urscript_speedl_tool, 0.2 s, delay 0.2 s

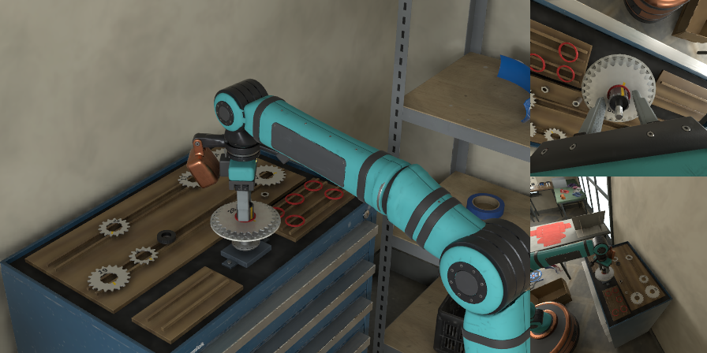R -48 961 1455, 0 100 0, -6 0 -100, 47. Camera 1073, 0 52 85, 100 1 0

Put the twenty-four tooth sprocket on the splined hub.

speedl(in_tool([-0.030, -0.093, -0.107, 0.03, -0.18, 0.63]), a=5)
rq_move(145)
